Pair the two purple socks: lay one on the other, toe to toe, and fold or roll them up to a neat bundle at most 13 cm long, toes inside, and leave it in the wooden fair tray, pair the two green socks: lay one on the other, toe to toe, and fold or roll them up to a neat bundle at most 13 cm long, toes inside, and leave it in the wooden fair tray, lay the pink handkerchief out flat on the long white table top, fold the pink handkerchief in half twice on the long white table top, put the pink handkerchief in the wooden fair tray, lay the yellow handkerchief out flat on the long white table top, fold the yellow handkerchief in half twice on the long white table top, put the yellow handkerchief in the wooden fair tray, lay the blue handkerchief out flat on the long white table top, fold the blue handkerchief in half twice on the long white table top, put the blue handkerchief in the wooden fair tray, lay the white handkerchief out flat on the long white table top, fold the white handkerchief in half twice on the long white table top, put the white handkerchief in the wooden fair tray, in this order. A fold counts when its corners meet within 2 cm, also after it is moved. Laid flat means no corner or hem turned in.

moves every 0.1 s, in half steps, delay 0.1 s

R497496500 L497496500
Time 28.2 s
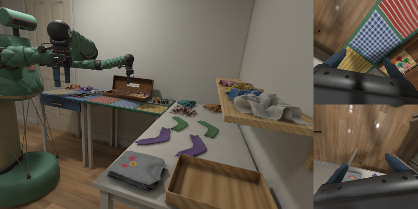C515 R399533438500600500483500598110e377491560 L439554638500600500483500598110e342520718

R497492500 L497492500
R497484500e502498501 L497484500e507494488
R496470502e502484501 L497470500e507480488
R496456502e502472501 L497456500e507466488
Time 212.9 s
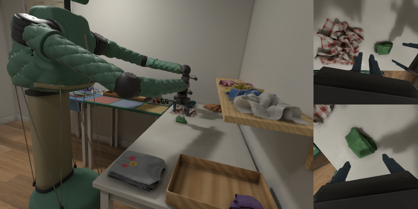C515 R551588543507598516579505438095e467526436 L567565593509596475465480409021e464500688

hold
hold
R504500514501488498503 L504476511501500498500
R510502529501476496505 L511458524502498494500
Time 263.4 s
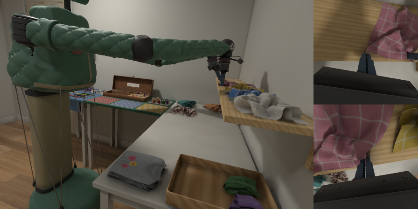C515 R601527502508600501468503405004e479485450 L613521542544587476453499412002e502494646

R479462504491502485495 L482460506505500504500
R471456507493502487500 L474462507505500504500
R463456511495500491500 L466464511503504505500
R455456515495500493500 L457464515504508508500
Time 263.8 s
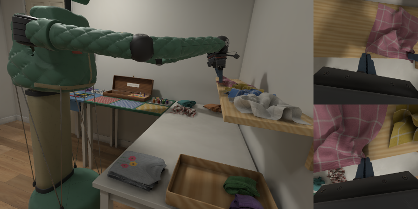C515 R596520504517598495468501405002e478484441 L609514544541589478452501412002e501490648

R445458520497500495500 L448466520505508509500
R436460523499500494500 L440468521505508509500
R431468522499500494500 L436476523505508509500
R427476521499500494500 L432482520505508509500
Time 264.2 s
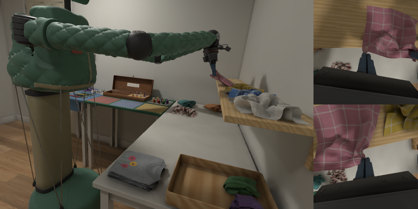C515 R585512508522597493468500405002e476483431 L598508549534591479447500415002e498488654

R424492521 L428496516505508507500
R421506518 L422508517503508505500e479504529
R418520516e491540482 L419522514503510505500e476506532
R418528509 L418530509503510505500e477512528
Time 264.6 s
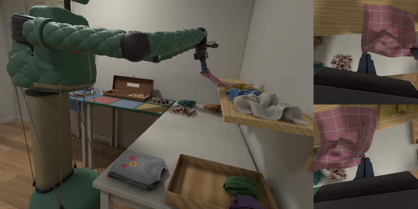C515 R572511512524597492468500405002e474485425 L585508552530593480443501418002e493487660

R430534500 L430536500505508507500e485514519
R446534490 L446536490505508507500e497516500
R462540477 L462542480503506505500e506520489
R477538468 L477542468505506504500
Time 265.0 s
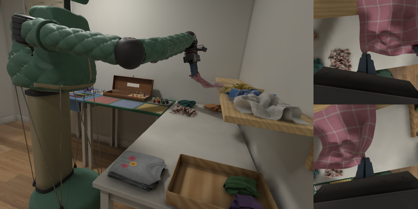C515 R556519512524597492468500405002e469494416 L570517552524595481437501422002e489489666

R479544460 L479546460506506502500
R476546450 L476548450507506501500
R474546443 L476550444506504499500
R472546442 L474548440506506499500
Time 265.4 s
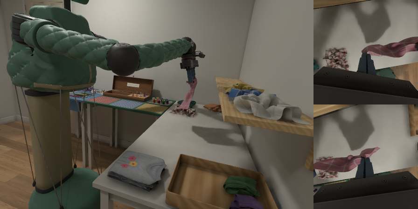C515 R553527505524597492468500405002e466499409 L567526545522596484435502424002e491492662

R475540441 L475542441506506502500
R478536444 L478536444506504502500
R483530445 L483532445
R490526446 L488526444501500498500
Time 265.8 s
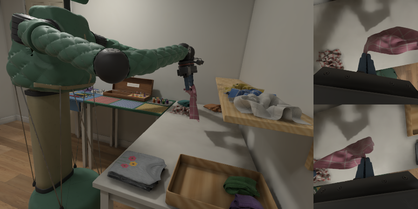C515 R548537493524597492468500405002e459505398 L562536533521597487432505427002e497497653

R496524445 L497524443503500497500
R502522440 L502522440
R509518438 L509518438e531512435
R515516437 L515514437501500498500
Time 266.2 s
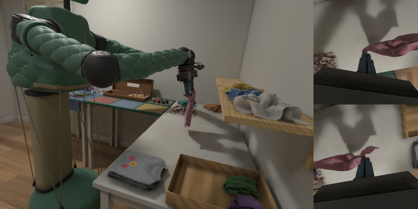C515 R548543481523597492468500405002e453508390 L562542521522597489432507427002e502500644

R519512435 L517510437503500497500
R519508438 L518510440
R511504460 L511502460
L503498484
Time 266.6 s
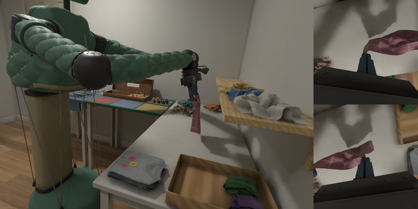C515 R552546467523597492468500405002e448508384 L566546507523597490432508427002e508502630

hold
hold
L497496500
hold
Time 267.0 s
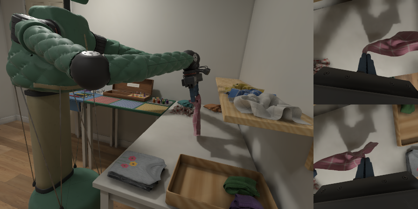C515 R552546466523597492468500405002e448508384 L566545507523597490432508427002e508502630

R498498496 L498498496
R500498497
hold
hold
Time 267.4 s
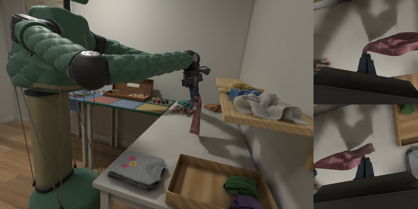C515 R553546466523597492468500405002e448508384 L566546506523597490432508427002e508502629

hold
hold
hold
hold
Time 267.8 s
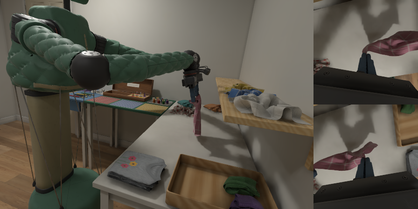C515 R553546466523597492468500405002e448508384 L566546506523597490432508427002e508502630

hold
hold
hold
hold
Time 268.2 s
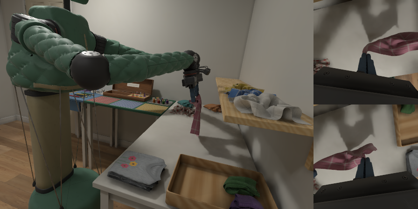C515 R553546466523597492468500405002e448508384 L566546506523597490432508427002e508502630

hold
hold
hold
hold
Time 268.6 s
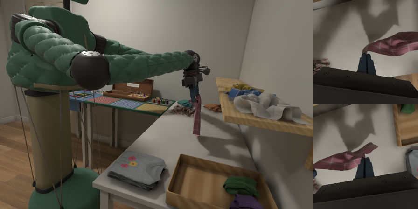C515 R553546466523597492468500405002e448508384 L566546506523597490432508427002e508502630

hold
hold
hold
hold
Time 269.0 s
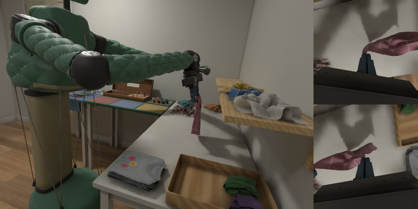C515 R553546466523597492468500405002e448508384 L566546506523597490432508427002e508502630

hold
hold
hold
hold
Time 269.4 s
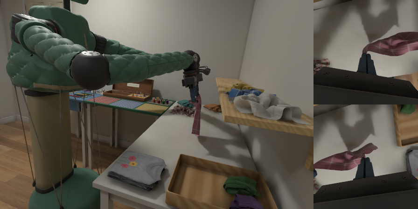C515 R553546466523597492468500405002e448508384 L566546506523597490432508427002e508502630

hold
hold
hold
hold
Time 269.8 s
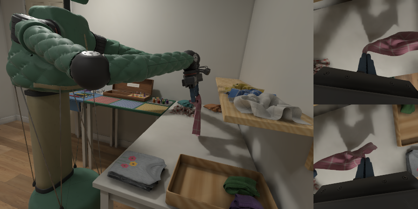C515 R553546466523597492468500405002e448508384 L566546506523597490432508427002e508502630

hold
hold
hold
hold
R516518493498498493500 L516520493495500493500
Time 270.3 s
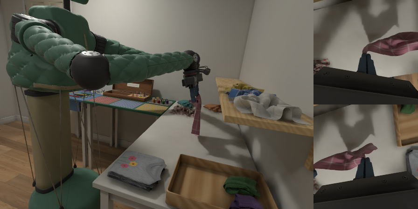C515 R553546466523597492468500405002e448508384 L566546506523597490432508427002e508502630

R533538488494498488500 L533544488490498487500
R523552490496500492500 L525558492
R501550498500500500500 L504554498
R486546502502500504500 L486548504502502501500
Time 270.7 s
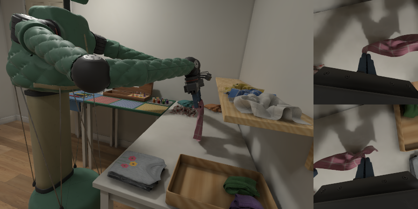C515 R557556465527596490468500405002e448512385 L571556505528595486434509426002e506507630

R479546504502500504500 L479546506
R475546506503500505500 L477544507502500501500
R474550507502500507500 L474548507503500503500
R471548507502500507500 L471548507
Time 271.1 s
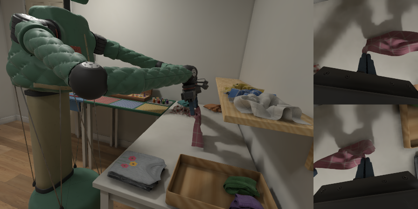C515 R553566466524597492468500405002e446518386 L567567507527596487433509426002e505512631

R466552511502500507500 L466550511
R460548511502500507500 L460550514502500501500
R452548515502500507500 L453548516
R445548517502500507500 L445550517503500503500e488518511
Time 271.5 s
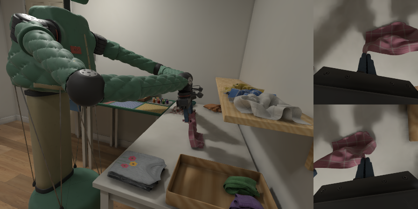C515 R547576468519598493468500405002e444522385 L561576509526596488433509426002e502515634

R443548516502500507500 L444548519
R442546518502500507500 L442544518
R443546516502500507500 L441544519502500504500
R442542518502500507500 L442540520
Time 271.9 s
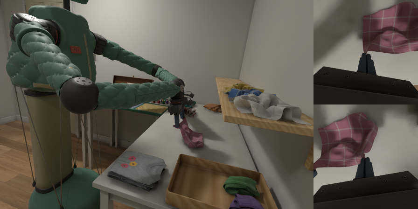C515 R535587472514599495468500405002e439529384 L549587513525596489433509426002e499519639

R442542518502500507500 L437540521503500503500
R441542519502500507500 L433538523
R438542519503500505500 L430536523503500503500
R442534518503500505500 L436528523
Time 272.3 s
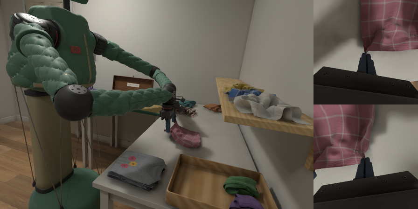C515 R522597477509599496468500405002e434536383 L534597519523597491433509426002e493524645

R443530516502500507500 L438522519502500504500
R452520515 L445516517e490506512
R456516513502500504500 L452512515
R460510511 L457506512
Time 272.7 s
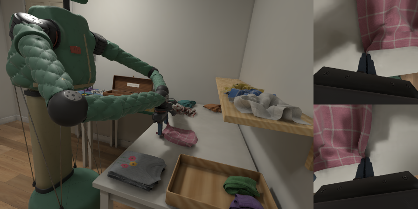C515 R512603480506600497468500405002e431540383 L524601522521597492433508426002e491525649

R467506509 L464502510
R479502506 L477498507
hold
hold
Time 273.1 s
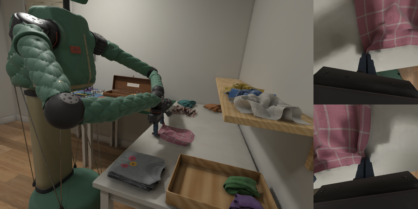C515 R507604482505600498468500405002e428542382 L518602524521597492433508426002e488526652

hold
hold
hold
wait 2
R497496495500500500510
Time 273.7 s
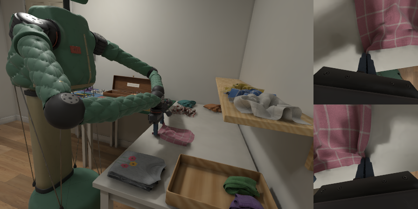C515 R507604482505600498468500405002e428542382 L518602524521597492433508426002e489526652

R494496488500500500522
R493496487
R493496487500500500513
R495496491
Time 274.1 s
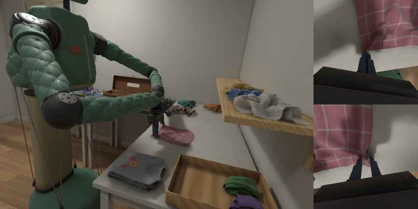C515 R507604480505600498468500405024e427542381 L518602524521597492433508426002e489526652

R496494492
R495486493498500496500
R494476495499500492500
R494464498499498489500
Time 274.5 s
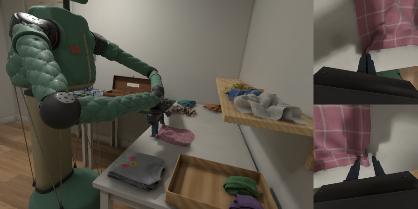C515 R506602478507600497468500405036e426540378 L518602524521597492433508426002e489526652

R494456498496500489500
R496448499493500484500
R500448500492500478500
R501444498492500475500
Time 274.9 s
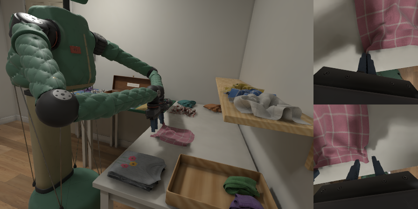C515 R505595478515599495468500405036e426538377 L518602524521597492433508426002e488526652

R501442498493500477500e506474489
R501434498493500477500
R503432500493500477500
R500458500494500485500
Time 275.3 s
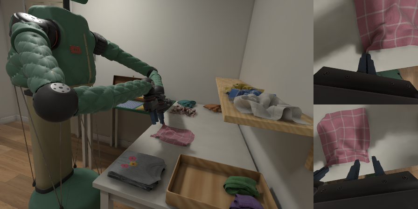C515 R506581478534593489468500405036e427531373 L518602524521597492433508426002e488526652

hold
R498496499
hold
R497502500502500501500
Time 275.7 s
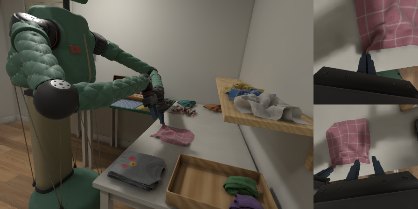C515 R507577478538591487468500405036e427531373 L518602524521597492433508426002e488526652

R495534503507504511500
R491568508511506522497
R489580507513508526500
R489574507516508525500
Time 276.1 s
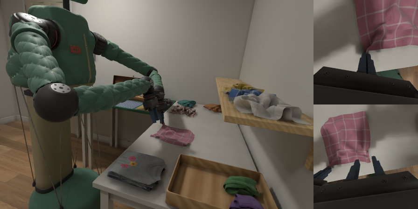C515 R506587479528595491466501406033e426537376 L518602524521597492433508426002e488526652

R489562507516510525500
R491550505514508524500e502522517
R493538502509506518500e504516514
R496530499505502509497
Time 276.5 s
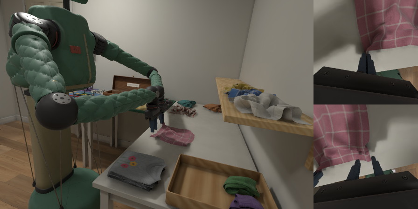C515 R504600480510599499459504409033e425542378 L518602524521597492433508426002e489526652

R497524500503500505497
R498516499502500504497
R498508499
hold
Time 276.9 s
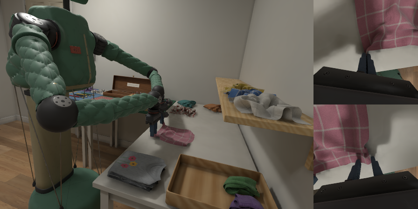C515 R504605480506600501458504409030e424544379 L518602524521597492433508426002e489526652

hold
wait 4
R498500499
R498504499
R497504500
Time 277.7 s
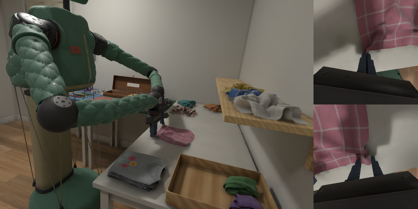C515 R504606480506600501458504409030e424544380 L518602524521597492433508426002e489526652

R497504500
R497504500
hold
hold
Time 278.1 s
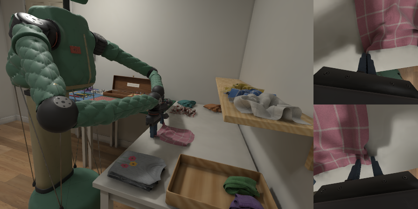C515 R504606480506600501458504409030e424544380 L518602524521597492433508426002e489526652

R499504502500500500495
R499504504
R502504507501500498490
R502502507
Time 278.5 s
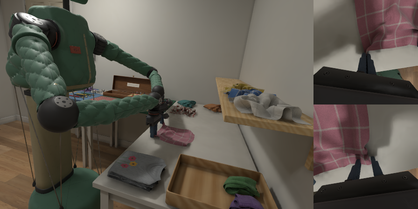C515 R504606481506600501459503409021e425545381 L518602524521597492433508426002e489526652

R502502507501500498494
R501502506
R499502504500500500495
R499502504
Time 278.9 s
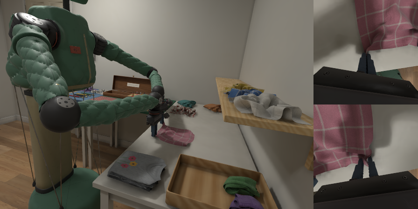C515 R505606482506600501459504409010e426545382 L518602524521597492433508426002e489526652

R499502504500500500497
R500502503
R499502502500500500495
hold
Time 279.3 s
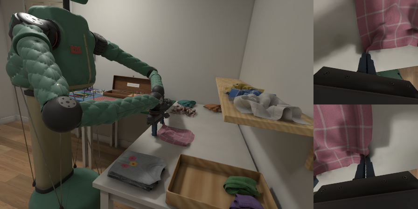C515 R506606483506600501459503409005e426545382 L518602524521597492433508426002e489526652

hold
R497504500
hold
hold
R498502499
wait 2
R507474495500496497500 L510472498
R516444490497490495500 L522448495501502498500
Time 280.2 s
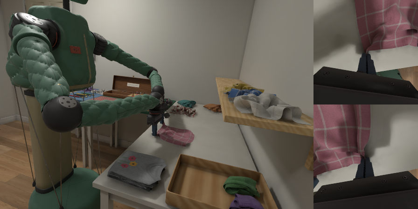C515 R506606483506600501459503409002e427544382 L518602524521597492433508426002e489525652

R524426486494486495500 L529434493
R523428488494488495500 L528440491
R527432489494492495500 L530440491e520474485
R528436487497496495500 L533440488498500499500
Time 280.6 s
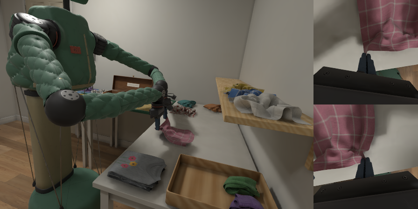C515 R511592481510599498467501406002e431536381 L525589523521597492432509427002e492520651

R534438486498500493500 L536442488
R534442486499500494500 L536446488500500497500
R540442486498500496500 L538444485498500496500
R541442484497500495500 L539444483
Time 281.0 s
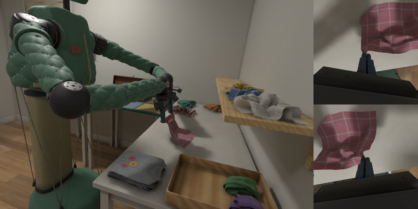C515 R519580478514599496468501405002e435530380 L533578521523597491433509427002e495515648

R541444484498500493500 L542446483497500497500
R542444483498500493500 L544446484
R544446484498500493500 L544446484498500496500
R544444484498500493500 L547444484498500496500
